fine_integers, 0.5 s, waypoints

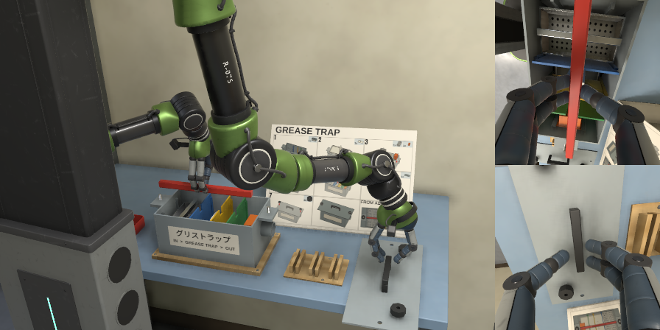R 392 -496 78, -1 9 -100, -10 99 9, 19, tips 0 -19 145, 12 18 147, -12 18 146. L 392 5 189, -8 0 -100, 99 12 -8, 7, tips 0 10 144, 12 -14 146, -12 -14 146. Base. Camera -701 -666 831, 82 40 -42, 41 -91 -6
39189,-49566,7804,1649,-31303,-1438,1945,0,-1872,14539,1152,1808,14654,-1151,1757,14624,39224,515,18862,-20443,-23028,825,717,0,989,14431,1151,-1445,14597,-1151,-1432,14626,0,0,0

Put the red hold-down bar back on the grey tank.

39215,-49569,7775,1652,-31317,-1423,1998,0,-1867,14542,1152,1762,14643,-1152,1819,14650,38579,-1608,15994,-20636,-22771,1019,0,0,-2096,12448,1152,1136,13288,-1151,1353,13239,-6,-5,0
